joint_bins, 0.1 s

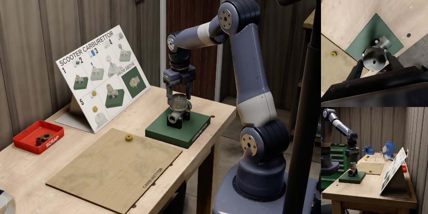R joints 35 29 87 0 64 0, 419 -253 133, -1 0 -100, -58 -82 0, 69. Torso joints 526. Base. Camera -122 1259 1017, 33 -80 -50, -93 -38 0

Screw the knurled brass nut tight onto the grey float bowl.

128 127 127 128 131 128 161 128 128 128 128
